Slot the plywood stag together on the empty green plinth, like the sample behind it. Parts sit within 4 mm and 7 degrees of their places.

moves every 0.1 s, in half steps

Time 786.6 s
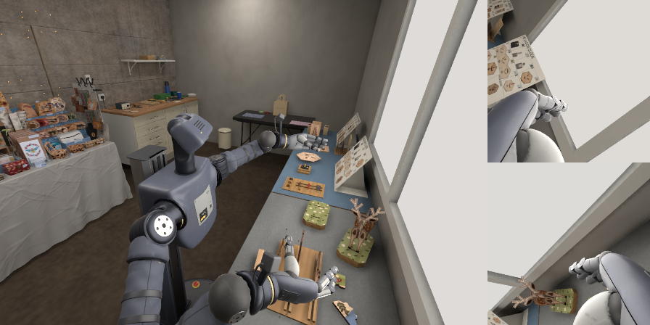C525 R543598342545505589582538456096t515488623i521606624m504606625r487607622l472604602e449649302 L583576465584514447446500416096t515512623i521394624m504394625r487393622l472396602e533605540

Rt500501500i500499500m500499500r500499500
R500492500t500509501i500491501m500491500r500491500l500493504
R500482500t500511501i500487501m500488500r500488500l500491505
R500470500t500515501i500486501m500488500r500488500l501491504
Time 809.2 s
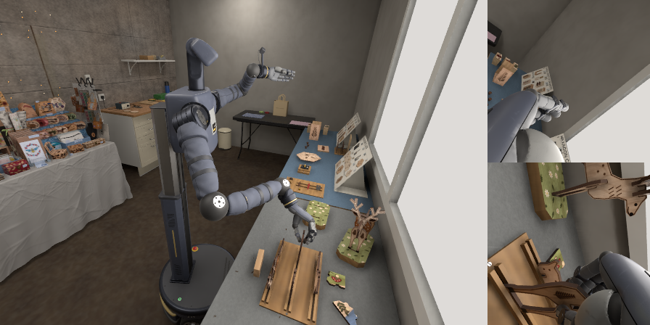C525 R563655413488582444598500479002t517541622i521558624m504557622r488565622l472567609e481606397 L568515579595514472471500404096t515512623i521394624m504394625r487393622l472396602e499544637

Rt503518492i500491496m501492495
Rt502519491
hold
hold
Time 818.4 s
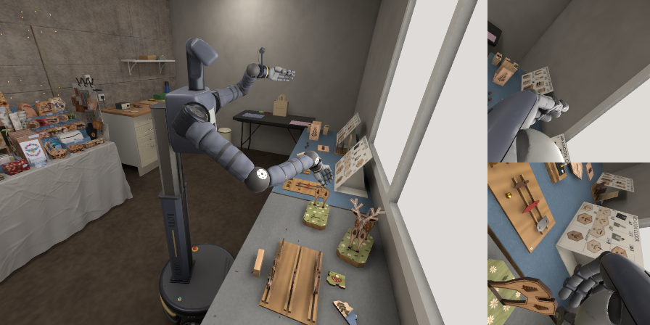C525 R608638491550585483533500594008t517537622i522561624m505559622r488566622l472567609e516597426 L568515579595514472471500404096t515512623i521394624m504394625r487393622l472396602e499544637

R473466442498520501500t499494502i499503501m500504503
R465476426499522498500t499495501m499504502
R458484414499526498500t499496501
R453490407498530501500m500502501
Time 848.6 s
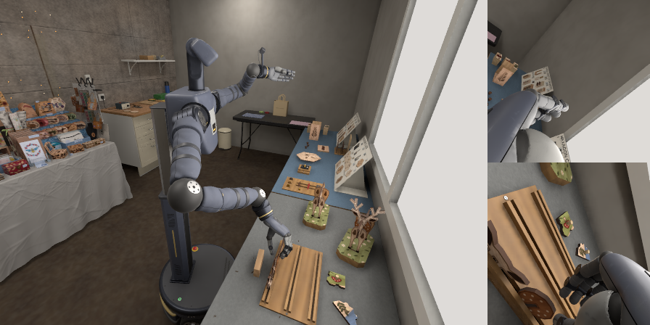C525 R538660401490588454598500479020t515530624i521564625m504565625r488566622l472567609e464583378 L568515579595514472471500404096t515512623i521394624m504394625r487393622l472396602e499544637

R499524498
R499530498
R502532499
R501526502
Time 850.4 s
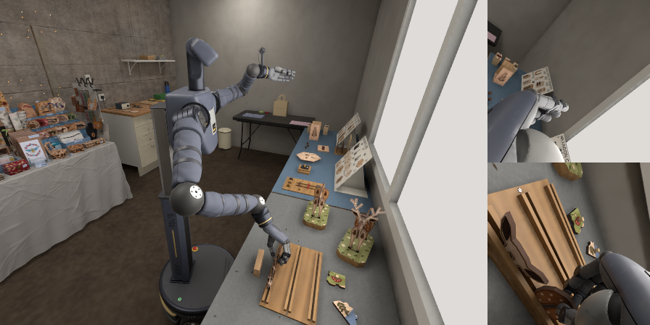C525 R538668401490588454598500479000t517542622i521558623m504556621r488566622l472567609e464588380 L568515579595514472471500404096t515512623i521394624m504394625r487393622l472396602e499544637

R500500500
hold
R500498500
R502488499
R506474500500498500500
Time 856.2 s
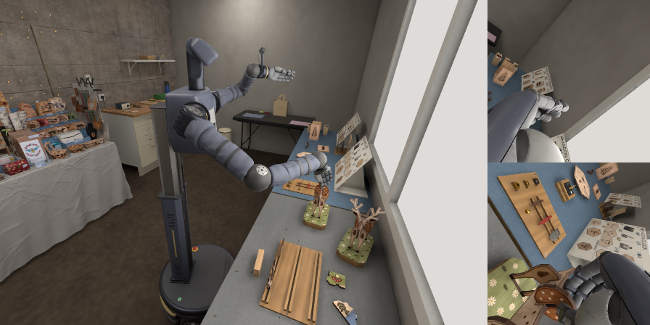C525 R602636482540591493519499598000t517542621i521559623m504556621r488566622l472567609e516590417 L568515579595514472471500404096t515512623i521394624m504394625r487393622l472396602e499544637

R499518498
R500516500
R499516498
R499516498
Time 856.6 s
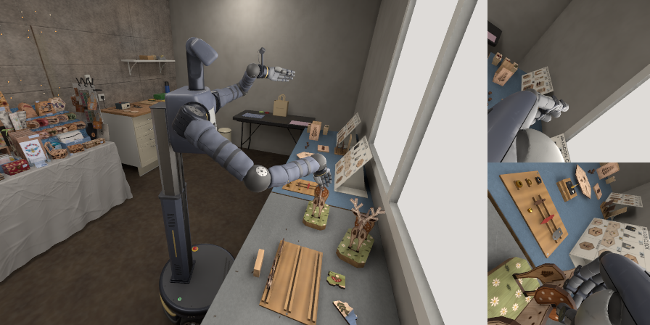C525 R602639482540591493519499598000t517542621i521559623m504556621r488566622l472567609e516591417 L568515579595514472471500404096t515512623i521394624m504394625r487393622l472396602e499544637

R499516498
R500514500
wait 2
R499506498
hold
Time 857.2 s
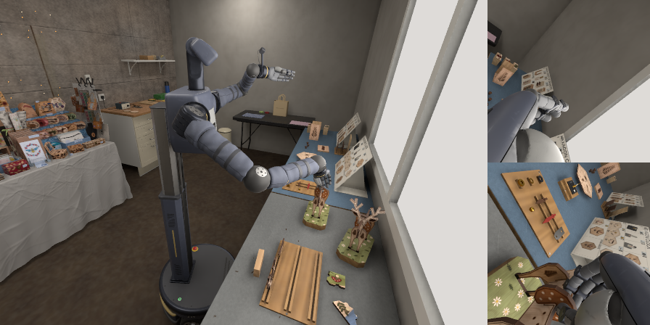C525 R602640482541591493519499598000t517542621i521559623m504556621r488566622l472567609e516592418 L568515579595514472471500404096t515512623i521394624m504394625r487393622l472396602e499544637

R499504498t501511495i500494498m500495498
R502502499t500502500i500499500m500499500
R502498499t500499500i500501500m500501500r500501500l500501500
R502488499501502502500t500498500i500503500m500503500r500503500l500503500
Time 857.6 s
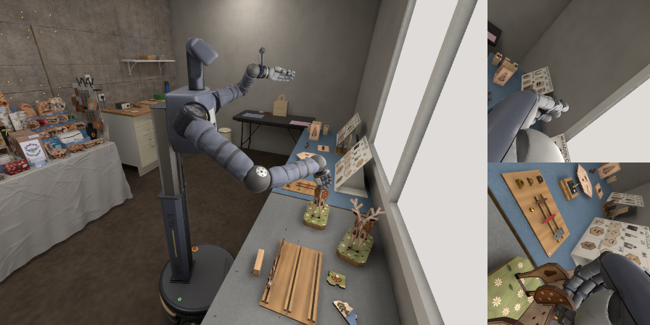C525 R602640482540591493519499598003t517540622i522560624m504557621r488566622l472568609e516591418 L568515579595514472471500404096t515512623i521394624m504394625r487393622l472396602e499544637

R504480500502506506500r500501500l500501500
R505476502501512508500r500499500l500499500
R505476502502514510500i500499500m500499500
R503480503503516512500i500497500
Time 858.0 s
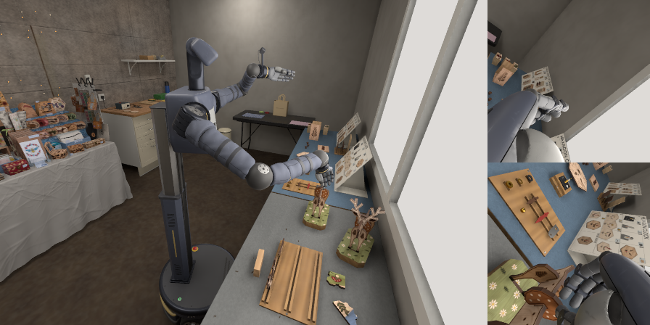C525 R603635483533594491528499596005t517539622i522561624m504558621r488566622l472567609e517589419 L568515579595514472471500404096t515512623i521394624m504394625r487393622l472396602e499544637

R505484502503516512500t500499500m500499500
R505488502503514512500t499494501i500501501m500503502
R504492500501510508500t498492502i499504501m500505503
Rt498492502m500506503
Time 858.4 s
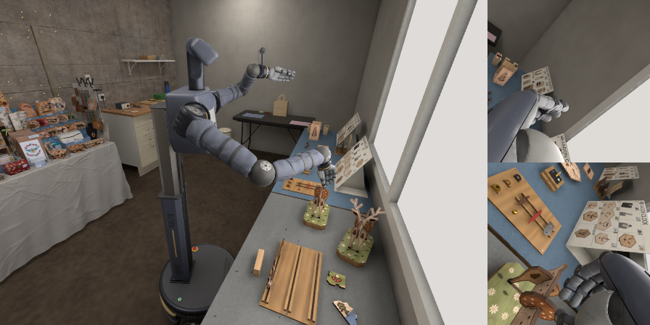C525 R604633483526596490536500593013t516533623i521562625m504561624r488566622l472567609e519587421 L568515579595514472471500404096t515512623i521394624m504394625r487393622l472396602e499544637

R500498500i500503501
Rt499497501i500502501
Rm500501501
Rt506507501i500496500m500506500r500506500l501509500
hold
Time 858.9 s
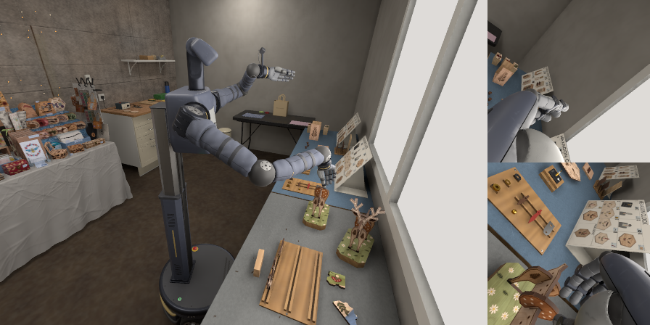C525 R604633483526596489536500593019t516530625i521564626m504565625r488567622l472569609e520587421 L568515579595514472471500404096t515512623i521394624m504394625r487393622l472396602e499544637

Rt505509500i500496500m501506500r500506500l501509500
Rt502506499i500496500m500507501r500507500l500506500
Ri500496500m500507501r500507500l500505500
Ri500495499m500507500r500507500l500504500
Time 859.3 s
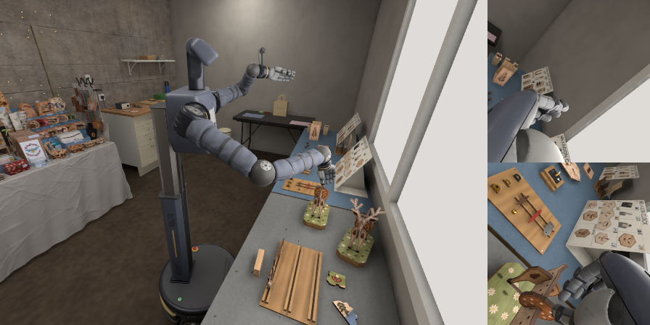C525 R604633483526596490536500593012t521539624i521558626m504574625r488576622l473579609e520587421 L568515579595514472471500404096t515512623i521394624m504394625r487393622l472396602e499544637

Ri500494499m500507500r500505500l500503500
Ri500495499l500502500
hold
hold
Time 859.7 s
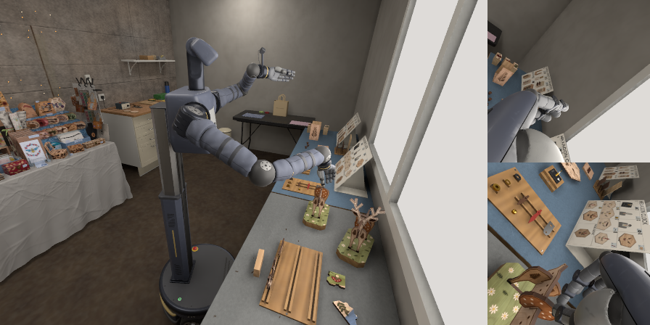C525 R604633483526596490536500593012t521540624i521553625m504581625r487581622l473582609e520587421 L568515579595514472471500404096t515512623i521394624m504394625r487393622l472396602e499544637

R500506500
R499512498
R497514499
R498514501
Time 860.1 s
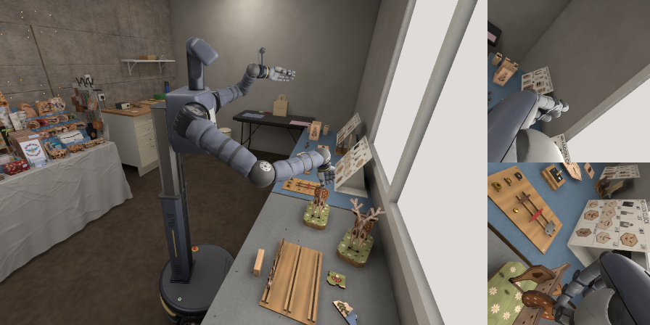C525 R604635483526596490536500593012t521540624i521553625m504581625r487581622l473582609e519588421 L568515579595514472471500404096t515512623i521394624m504394625r487393622l472396602e499544637

R498516501t500502500
R497518499501500502500t501504499i499498499
R497520499t502506498
R498520501t502505498i499497498
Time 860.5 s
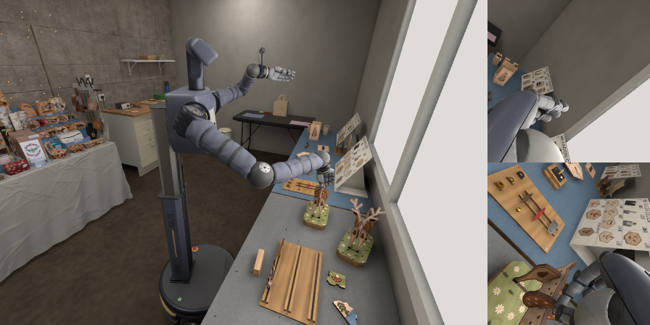C525 R603638483525596490536500593011t521541624i520553624m504581625r487581622l473582609e519589421 L568515579595514472471500404096t515512623i521394624m504394625r487393622l472396602e499544637

R500516500t501502499i500498499e499500498
R497516499t501500500
Rt501501500i501499500
R499510498t501504499i501498500
Rt501506498i501497500
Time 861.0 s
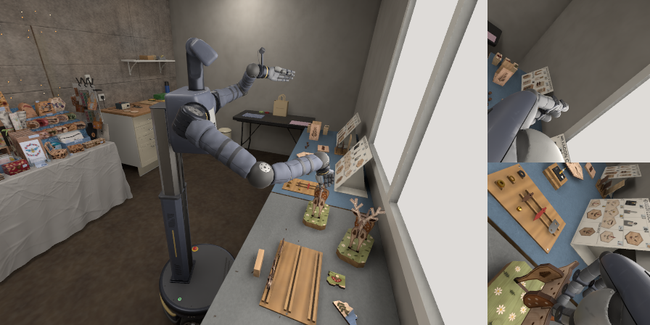C525 R603639483526596490536500593012t522540624i521552624m504581625r487581622l473582609e519589421 L568515579595514472471500404096t515512623i521394624m504394625r487393622l472396602e499544637

Ri500496500
R499508498t502504499i500497500
R499494498t500501500i500500499
R499476498498502501500t500499500i500502499m500501500r500501500l500501500
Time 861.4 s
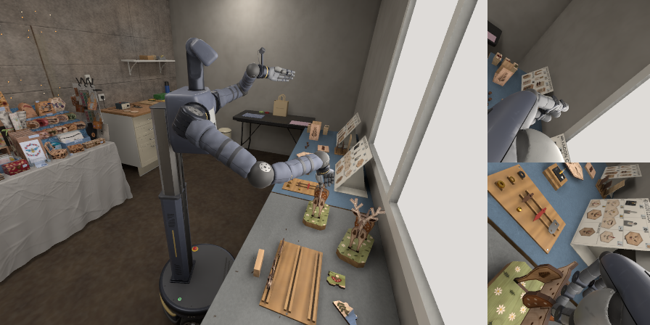C525 R603638483525596490536500593012t522539625i522552625m504581625r487581622l473582609e519589421 L568515579595514472471500404096t515512623i521394624m504394625r487393622l472396602e499544637

R497452497497510499500t498494500i500509501l500502500
R490436495497516499500t496491500i500511501m500499500r500499500l500499500
R479436489497520497500t495492500m500497500r500497500l500497500
R469446482497522497500t495494500i500506500m500495500r500495500l500495500
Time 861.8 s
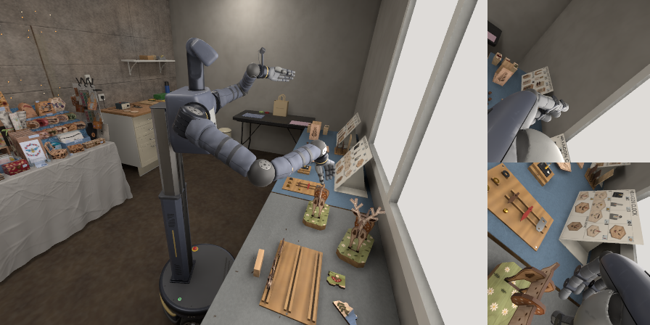C525 R600626481526595485548501588025t518531625i522563625m504579625r487579622l473581609e519585416 L568515579595514472471500404096t515512623i521394624m504394625r487393622l472396602e499544637

R460462469497524497500m500494500r500494500l500494500
R448476456496526500500m500493500r500493500l500493500
R439494444496530500500m500493500r500493500l500493500
R435508439495534498500t499500500i499500500m500493500r500493500l500493500
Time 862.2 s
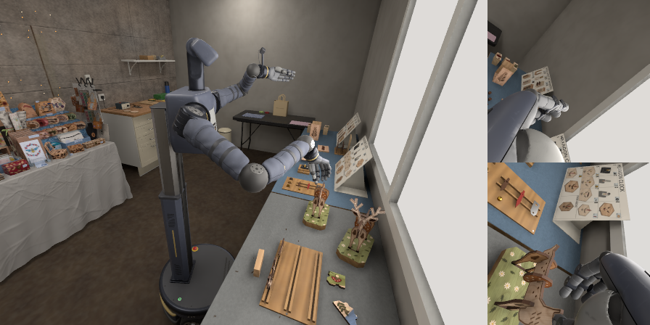C525 R589622471523595477565503576024t516529624i522565625m504571625r487571622l473573609e512583405 L568515579595514472471500404096t515512623i521394624m504394625r487393622l472396602e499544637

R434518436493536498500m500493500r500493500l500493500
R437524437493536498500
R443530436495536498500m500497500
R445534438495536498500
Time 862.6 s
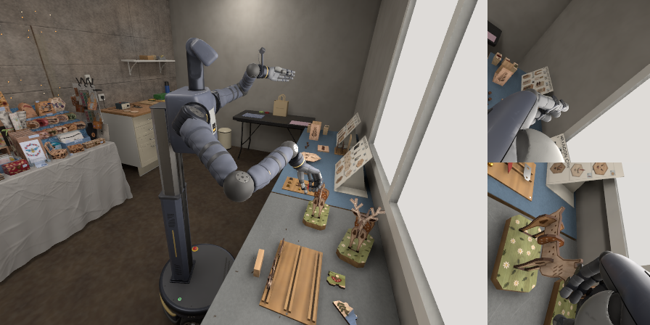C525 R575627457518593467583504556021t515529624i521565625m504565625r488565622l472567609e500586395 L568515579595514472471500404096t515512623i521394624m504394625r487393622l472396602e499544637

R448536439492538497500e459504471
R451538440492538497500
R451542440493536498500
R452544437493536498500
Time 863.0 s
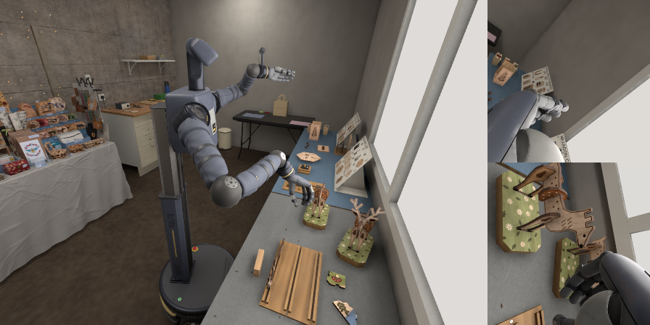C525 R564636443510591459595504531021t515529624i521565625m504565625r488565622l473567609e491587390 L568515579595514472471500404096t515512623i521394624m504394625r487393622l472396602e499544637

R452548437493536498500
R453552439495538498500
R454558438494538496500
R454562438492536497500
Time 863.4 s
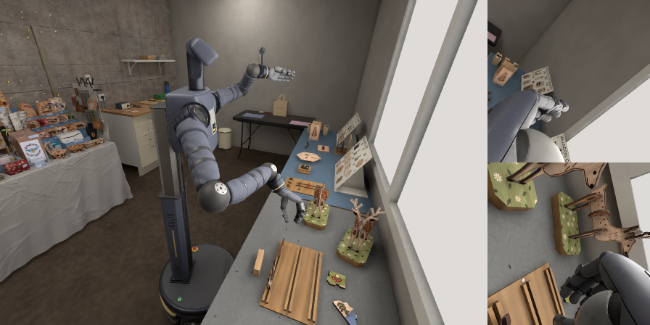C525 R554647429500589454600502504021t515529624i521565625m504565625r488565622l473567609e482590387 L568515579595514472471500404096t515512623i521394624m504394625r487393622l472396602e499544637

R457566440493534498500
R459564445495530498500
R467558455495524498500
R476548466496520500500
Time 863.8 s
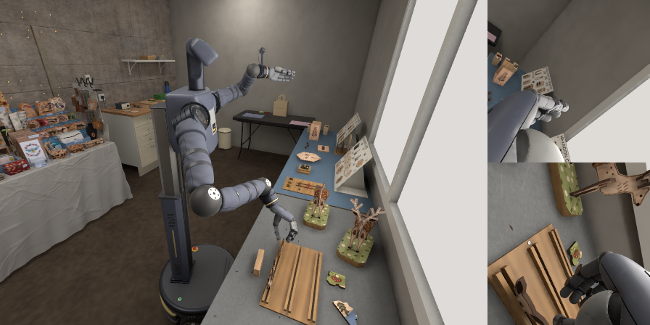C525 R546660418491587451599500483021t515529624i521565625m504565625r488565622l473567609e476593386 L568515579595514472471500404096t515512623i521394624m504394625r487393622l472396602e499544637

R486536482497512499500e498508505
R493526492
R497514497500502500500
R498506501
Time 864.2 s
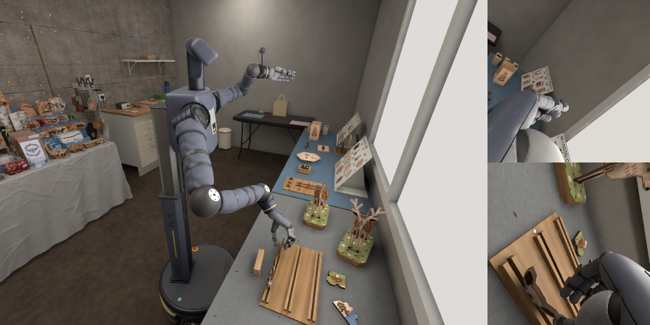C525 R544665416489587451598500478021t515529624i521565625m504565625r488565622l473567609e476595387 L568515579595514472471500404096t515512623i521394624m504394625r487393622l472396602e499544637

hold
R500500500
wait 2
R501514497
R501528497501500502500
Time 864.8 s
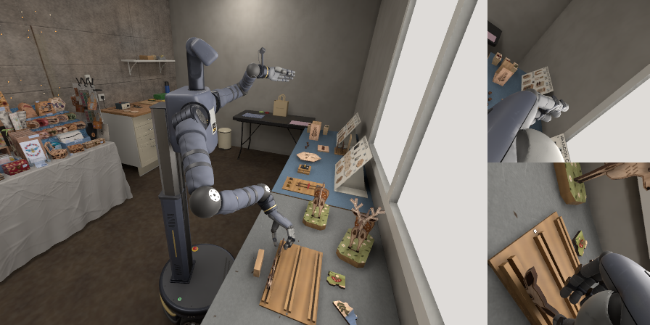C525 R544666416489587451598500478021t515529624i521565625m504565625r488565622l473567609e476595387 L568515579595514472471500404096t515512623i521394624m504394625r487393622l472396602e499544637

R500536500
R500534500
R500528500
R500520500
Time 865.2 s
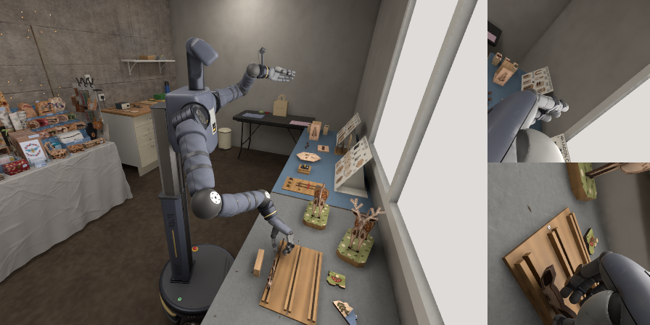C525 R544673416488587452598501478021t515529624i521565625m504565625r488565622l473567609e476598389 L568515579595514472471500404096t515512623i521394624m504394625r487393622l472396602e499544637

R498512501
hold
hold
hold
Rt501513499i501493499m500492498
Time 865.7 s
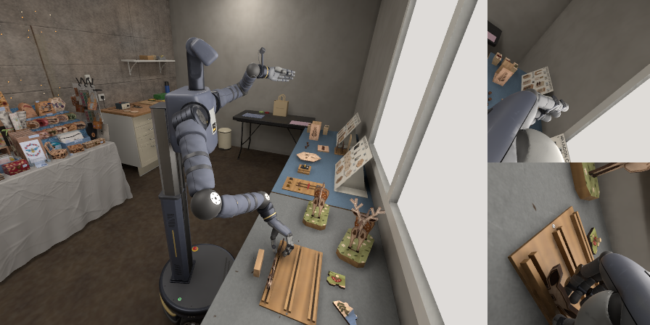C525 R544675416488587452598501478021t515529624i521565625m504565625r488565622l473567609e476599390 L568515579595514472471500404096t515512623i521394624m504394625r487393622l472396602e499544637

Rt503518495i501491497m500491496
Rt503519494i501490497m500491496
Rt503519493i501491497m500491496
Rt503520491m501492496
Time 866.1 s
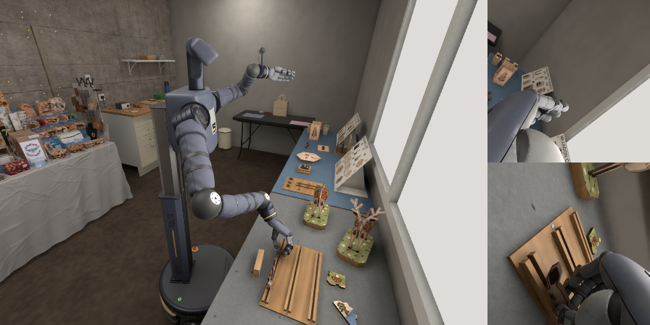C525 R544674416489587452598501478002t517541623i523560624m504557622r488565622l473567609e476599389 L568515579595514472471500404096t515512623i521394624m504394625r487393622l472396602e499544637

Rt502521490
Ri499492497m501492495
Rt501519490
hold
hold
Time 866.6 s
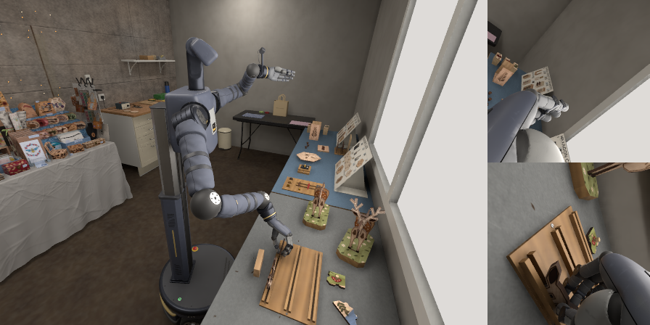C525 R544674416489587452598501478002t517542622i523561625m505557622r488565622l473567609e476599389 L568515579595514472471500404096t515512623i521394624m504394625r487393622l472396602e499544637

hold
R501488504
R504476505501498502500
R509462507500492500500
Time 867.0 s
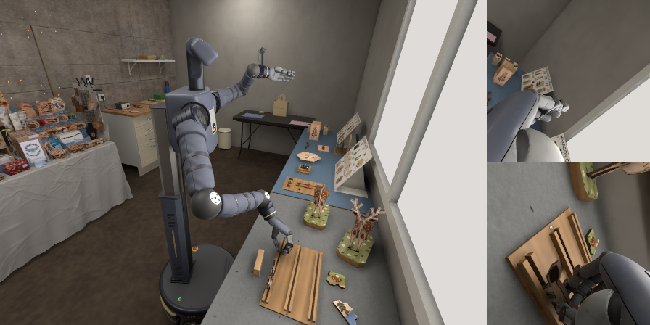C525 R544672417488587452598501479001t518543621i523559624m505557622r488565622l473567609e476598389 L568515579595514472471500404096t515512623i521394624m504394625r487393622l472396602e499544637

R513454510500486500500i499494498
R517444517500478500500
R524436523500474500500i499492497e508466482
R527430526501470502500
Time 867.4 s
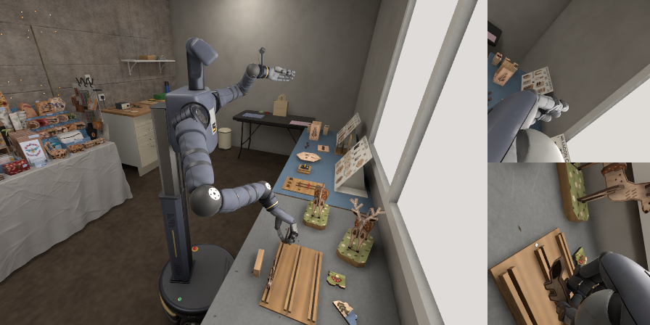C525 R548660420496587451600501494000t518543621i523561624m505557621r488565622l473567609e477592386 L568515579595514472471500404096t515512623i521394624m504394625r487393622l472396602e499544637

R529428531503466501500
R531428531502464499500i499493497
R531432531502464499500
R531436531502464499500
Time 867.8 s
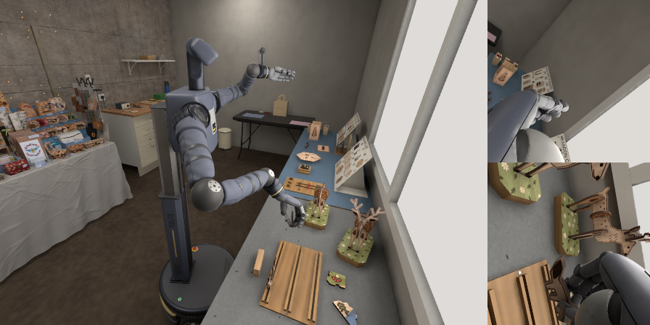C525 R555645427508587452598501520000t518544621i522561624m505557621r488565622l473567609e478585383 L568515579595514472471500404096t515512623i521394624m504394625r487393622l472396602e499544637

R533438530500464500500
R536440531500464500500
R537442533503464501500
R535446534503464501500
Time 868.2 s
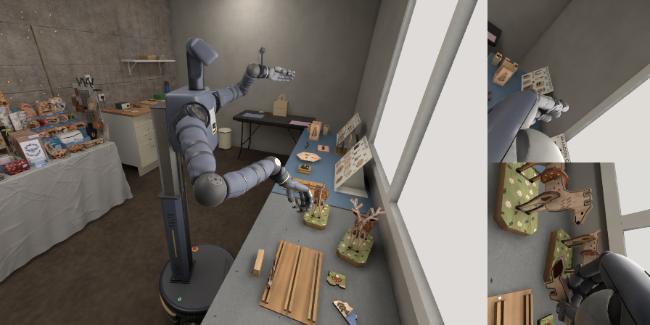C525 R563632434521588456589502545000t519544621i522561624m505557621r488565622l473567609e481580382 L568515579595514472471500404096t515512623i521394624m504394625r487393622l472396602e499544637

R537448535502464499500
R540448536502464499500
R542450537502464499500e530478505
R543454539502464499500
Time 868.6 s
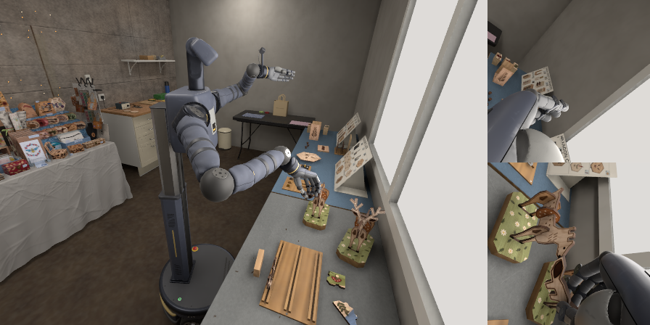C525 R572621442532588464574501567000t519544621i522561624m505557621r488565622l473567609e486576383 L568515579595514472471500404096t515512623i521394624m504394625r487393622l472396602e499544637

R546458540502464499500
R549460543501462502500
R552464546501464502500
R556472551502464499500
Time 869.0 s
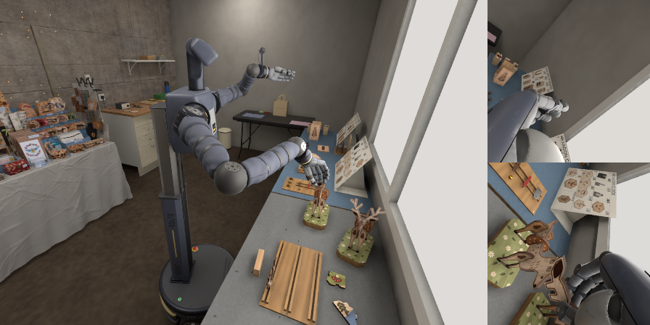C525 R583613451539589475553501585000t519544621i522561624m505557621r488565622l473567609e496573387 L568515579595514472471500404096t515512623i521394624m504394625r487393622l472396602e499544637

R559482552502464499500
R556496549502468499500
R550510545502472499500
R539522534499476498500
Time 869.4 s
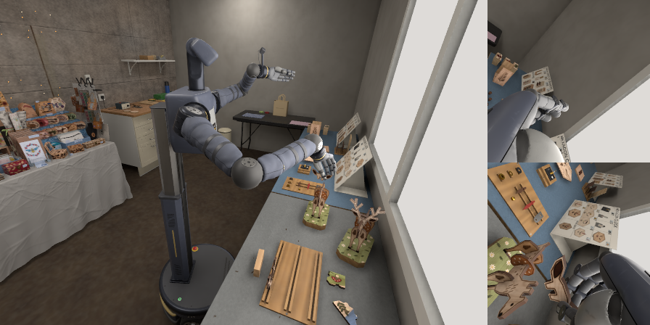C525 R595612463544589486531499595000t519544621i522561624m505557621r488565622l473567609e507574396 L568515579595514472471500404096t515512623i521394624m504394625r487393622l472396602e499544637

R526530522499482498500
R513532510500490500500
R503526503
R497516499
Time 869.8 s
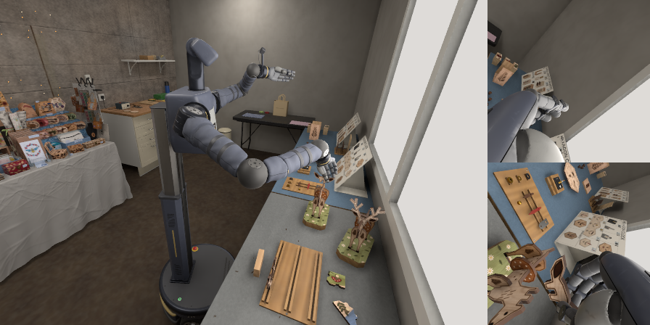C525 R599618466545589490523500597000t519544621i522561624m505557621r488565622l473567609e510577401 L568515579595514472471500404096t515512623i521394624m504394625r487393622l472396602e499544637

R497508499
hold
hold
hold
R500500500500498500500
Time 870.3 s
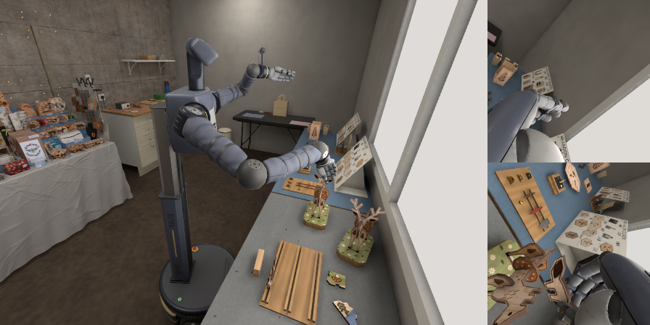C525 R599619466545589490523500597000t519544621i522561624m505557621r488565622l473567609e510578401 L568515579595514472471500404096t515512623i521394624m504394625r487393622l472396602e499544637

R499500498499496498500
R501502497499496498500
R501502497499496498500
R502502499499496498500
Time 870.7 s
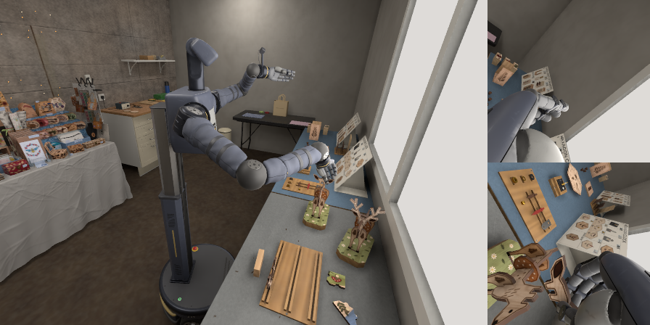C525 R599619465546588491520500598000t519544621i522561624m505557621r488565622l473567609e510578401 L568515579595514472471500404096t515512623i521394624m504394625r487393622l472396602e499544637

R500502500499494498500
R500502500
R499502498500496500500
R501502497500496500500
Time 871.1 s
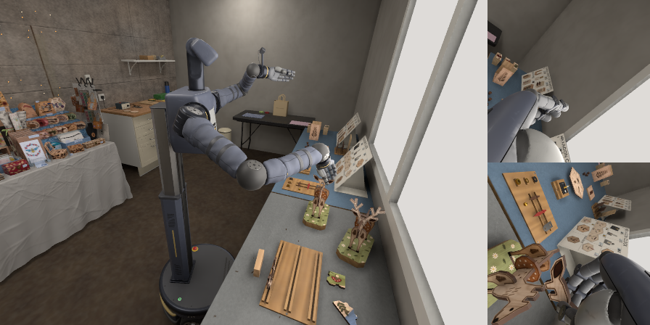C525 R599620465547588492516500599000t519544621i522561624m505557621r488565622l473567609e510578401 L568515579595514472471500404096t515512623i521394624m504394625r487393622l472396602e499544637

R502502499499494498500
R500502500
R499504498499496498500
R499506498499496498500
